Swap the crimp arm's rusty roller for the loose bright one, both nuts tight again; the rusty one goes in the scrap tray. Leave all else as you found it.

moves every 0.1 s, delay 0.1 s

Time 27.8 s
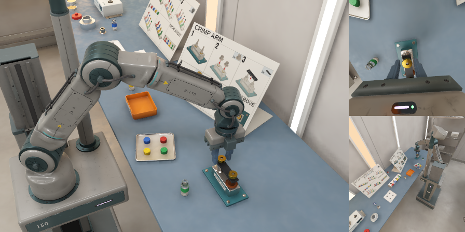C541 R538710442500600500597500525036e456621438

R500500500500561501500
R500500500499561501500
R500500500499562500500
R500500500499562500500
R499500500499562500500
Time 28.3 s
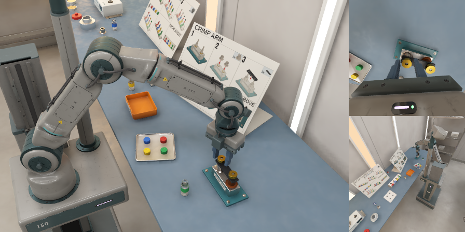C541 R539710442500600500565500424036e457621445

R500500500499558500500
R500500500499537500500
R500500499500514500464
R500500499
hold
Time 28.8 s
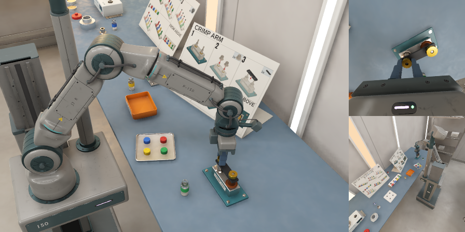C541 R539710442500600500504500400024e457622450

hold
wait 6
R500500499500475500500
R500500499501450500500
R500500499501439500500
R499500499501439500500
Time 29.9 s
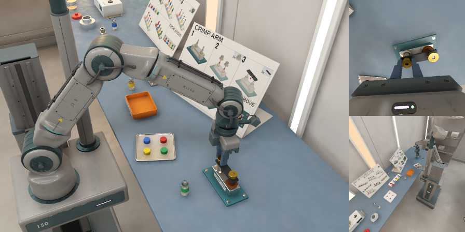C541 R539710442500600500538500407024e457621448

R499500500501438500500
R499500500501438500500
R499500500502438500500
R499500500502438501500
R499500500501438501500
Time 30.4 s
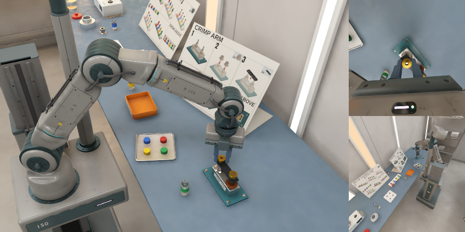C541 R539710442501600499600499493024e456621441

R499500500501438500500
R499499500501438500500
R499499500501438500500
R498499499501438500500
R498499499501438500500
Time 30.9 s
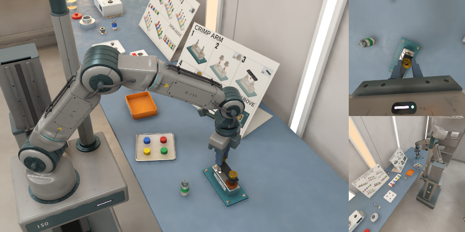C541 R539711442501600500550500587024e456621433

R498499499501438500500
R498499499501438500500e501503489
R498499499501438500500
R498499499501438500500
R498498499501438500500
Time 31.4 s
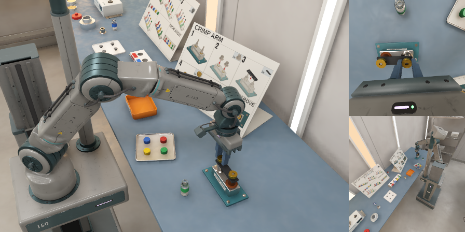C541 R539711442501600500443501582024e457623427

R499498499500438500500
R499498499500438500500
R499498499501438500500
R499498499501438500500
R499498499500438500500
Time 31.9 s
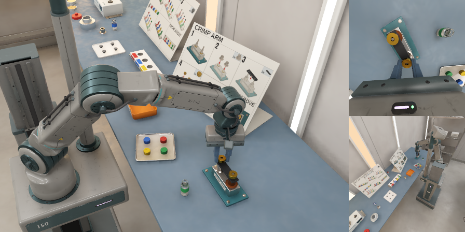C541 R539711442500600500401500484024e458625418

R499497499500438500500
R499497499501438500500
R499497499501438500500
R499497499501442499500
R500497499501463499500
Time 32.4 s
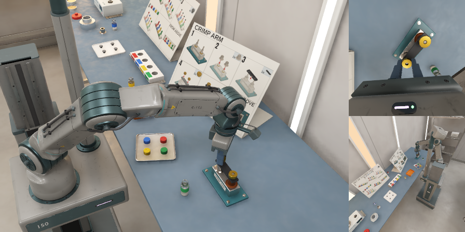C541 R538711442500600500482500402024e460631407

hold
R500497499500498500500
hold
hold
R500497499500501500512
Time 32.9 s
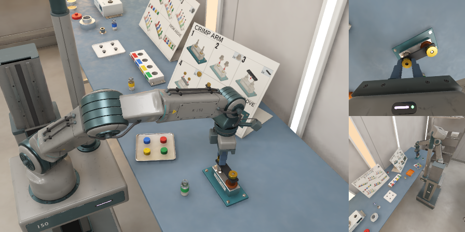C541 R538711442500600500504500400024e460632406

hold
hold
hold
R499500501500504500500
R499500501500525500500
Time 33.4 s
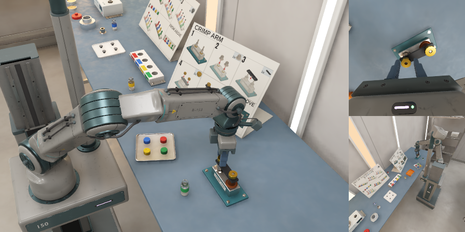C541 R539710441500600500504500400036e460632406

R499500501500547500500
R500501500500559501500
R500500500500562501500
R500500499499562500500
R500500500499562500500
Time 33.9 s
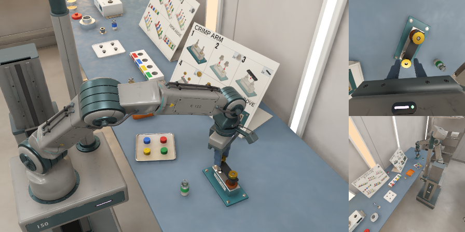C541 R538710442500600500432500427036e459628413

R500500500499562500500
R500500500500562500500
R499500500500562501500
R499500500500562501500
R501500500499562501500
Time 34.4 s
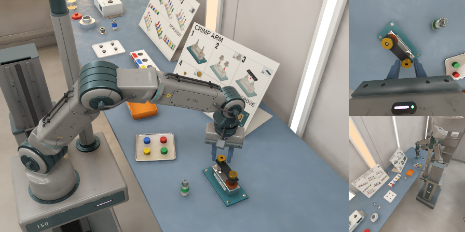C541 R538710442500600500405500530036e457624422

R500500500499562500500
R500500500499562500500
R499500500499562500500
R500500500499561501500
R500500499500561501500
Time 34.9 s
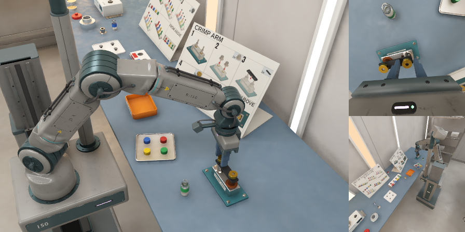C541 R538710442500600500486500599036e456622430

R500500499500562500500
R499500500499562500500
R499500501499562500500
R500500500499562500500
R500500499499562500500
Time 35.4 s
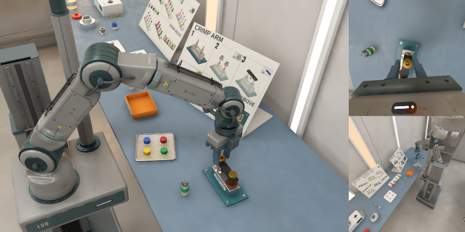C541 R538710442500600500583500556036e456621438

R500500500499562500500
R500500500499562500500
R500500500500562500500
R500500500500562500500
R500500500499562500500
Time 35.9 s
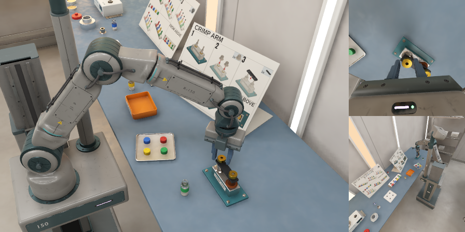C541 R539710442500600500586500449036e456621445

R500500500499561500500
R500500500499557500500
R499500500500537500500
R500500500500515500464
hold
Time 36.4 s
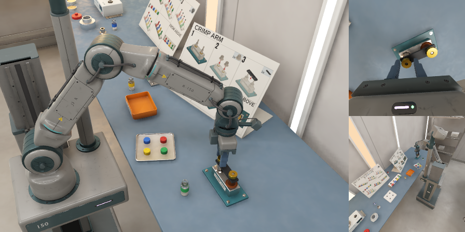C541 R539710442500600500506500400036e456622451

hold
hold
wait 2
R500500499500476500500
R500500499500452500500
R500500499500441500500
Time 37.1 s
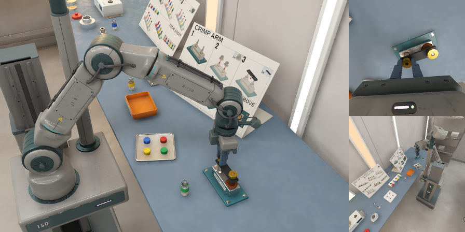C541 R538710442500600500526500403024e456622450

R500499500501441500500
R500499500501441500500
R500499500501441500500
R499499500501441500500
R499499500502441500500
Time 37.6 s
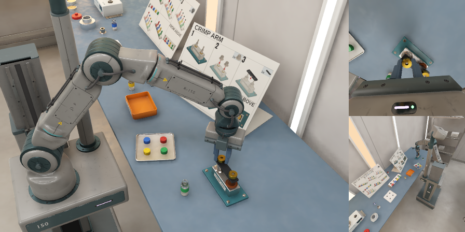C541 R539710442500600499597500476024e456621443

R499499500502441500500
R499499500501441500500
R499499500501441501500
R498499500501441501500
R498499500501441500500
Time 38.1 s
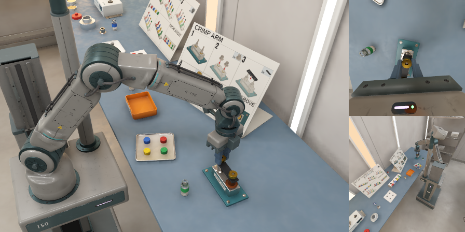C541 R539710442500600500568500573024e456621436

R498499500501441500500
R498498500501441500500
R498498499501441500500
R498498499501441500500
R498498499501441500500
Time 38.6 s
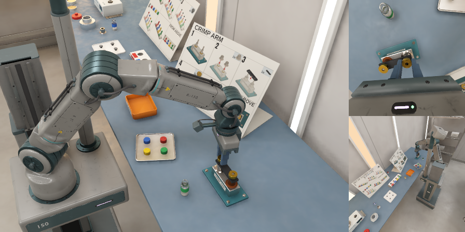C541 R539710442500600500468501595024e457622429

R498498499501441500500
R498498499501441500500
R498498499501441500500
R499498499501441500500
R499497499501441500500
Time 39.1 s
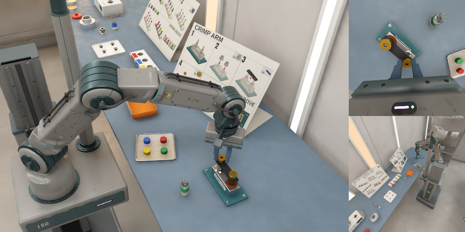C541 R539710442501600500402501517024e457624422

R499497499500441500500
R499497499500441500500
R499497498501441500500
R500497499501441500500
R500497499500441500500
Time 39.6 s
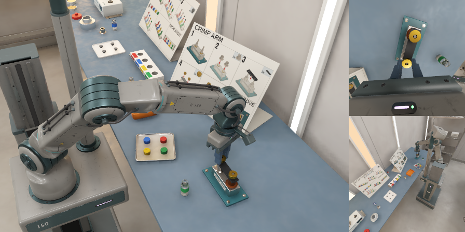C541 R538711442500600500437500422024e459628413

R500496499501441499500
R500496499501445499500
R500494499501465499500
R500492499
R500496500500498500500
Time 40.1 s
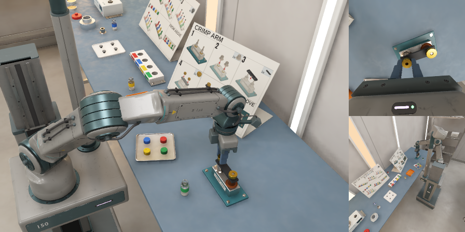C541 R538709442500600501517500401024e460632405

hold
hold
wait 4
R499500501
hold
hold
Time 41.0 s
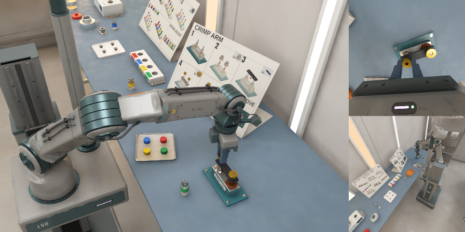C541 R538709442500600500517500401024e460632405

hold
R500494500
R499489502500504500500
R494489512500523500500
R489493523499545501500
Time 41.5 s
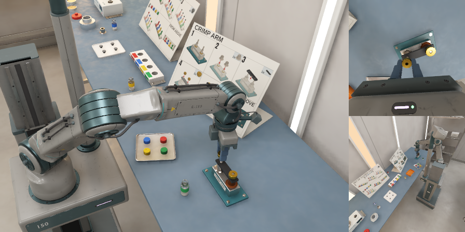C541 R538706442500600500511500401024e459632406

R487497528499556501500
R488499526499558500500
R489502523500558500500
R490505522500559500500
R491510518500559500500
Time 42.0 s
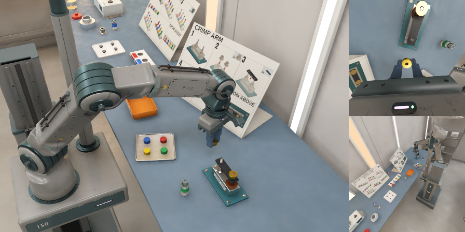C541 R532705456500600500422500437024e455623419

R493514513499558500500
R495519509499558501500
R497523506500559501500
R498527503500559500500
R499529500499558500500
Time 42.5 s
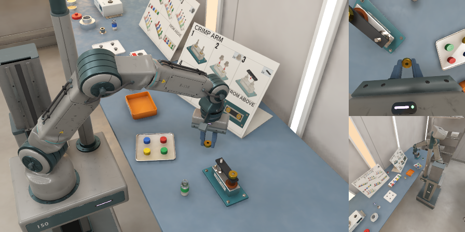C541 R530715462500600500407500538024e455621430

R500530500499558500500
R500529500500555500500
R499524500500535500500
R499516500500514500500
R500508500
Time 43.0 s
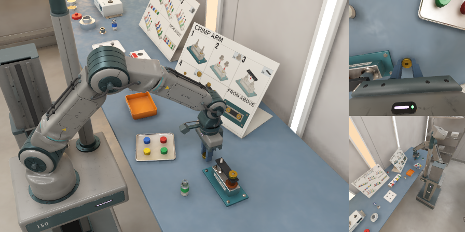C541 R530730462500600500467500594024e460624437

hold
hold
R500501499500500500520
hold
hold
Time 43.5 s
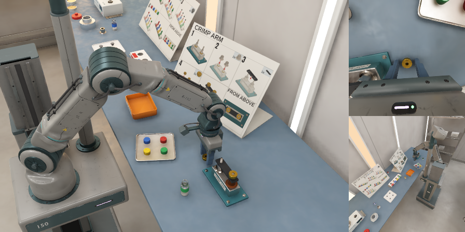C541 R530731462500600500467500594044e460624437

hold
R499496500
R500491500
R500483500500512500500
R501477498499535500500
R502472497499553500500
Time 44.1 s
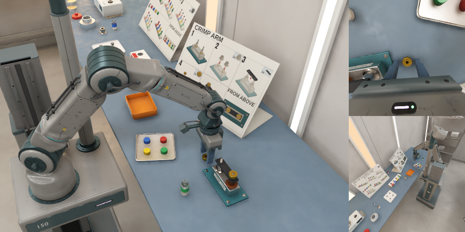C541 R530727461500600500473500596044e458623437

R502471497499559500500
R502472496500559500500
R502472496500559500500
R503474494499559500500
R505477490499559500500
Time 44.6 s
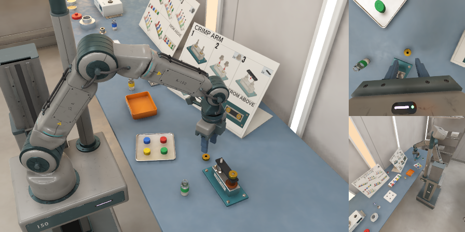C541 R530712460500600500567500574044e452618443

R507483484500559500500
R510488477500560500500
R514493471499560501500
R516497467499559501500
R517500464499559500500
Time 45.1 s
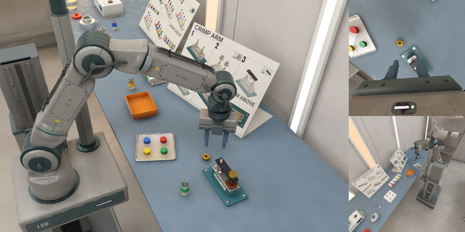C541 R535704450500600500597500475044e451618446

R517500462499559500500
R518501461499559500500
R518501461499559500500
R514501470499546500500
R507500485500524499500
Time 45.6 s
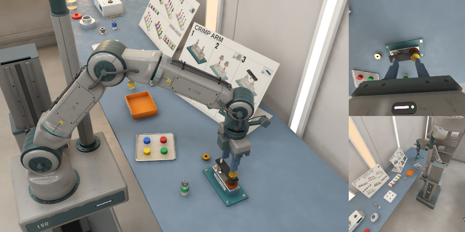C541 R544704431500600500524500403044e460624445

hold
hold
hold
R499508500
R499515500
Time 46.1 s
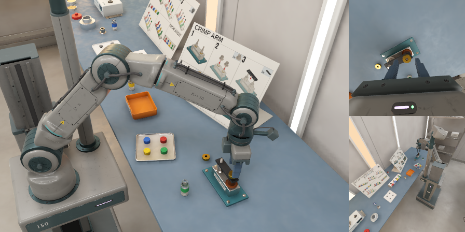C541 R546704427500600500503500400044e462625444

R499519500
R500517501
R499510500
hold
hold
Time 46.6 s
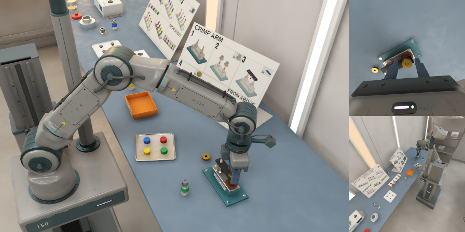C541 R546711427500600500504500400044e464627445

R500499500500500500460
R500499500500500500460
R500500500500500500465
hold
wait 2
R500500500500475500500
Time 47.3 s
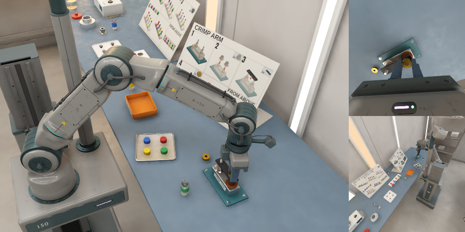C541 R546711427500600500504500400024e464627445

R500500501500450500500
R500500501501438500500
R500499501501438500500
R500499501501438500500
R499499501501438500500
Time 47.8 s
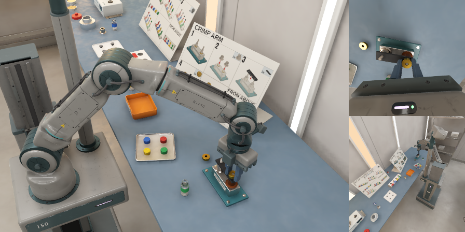C541 R546711426500600499581499441024e463626438

R499499501502438500500
R499499502502438500500
R499499502501438500500
R499499502501438501500
R499499502501438501500
